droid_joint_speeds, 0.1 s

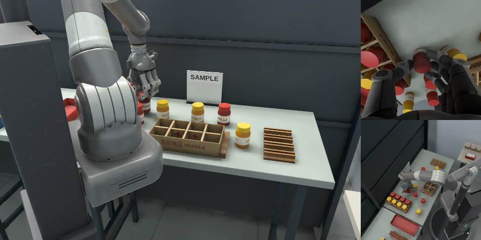R joints -85 36 -37 102 8 61 94, 367 446 99, 1 -4 -100, 28 -96 4, 40, tips 0 -29 175, 30 22 176, 0 34 179, -30 21 176. Torso joints 765. Camera -133 -603 591, 48 74 -48, 83 -55 -1

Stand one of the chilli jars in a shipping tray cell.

[-0.13, -0.41, -0.18, 0.07, -0.39, 0.34, 0.00, 0.84, 0.000, 0.011, -0.003, 0.000, 0.000, 0.000, 0.000, -0.015, -0.005, 0.000, 0.000, 0.000, 0.000]
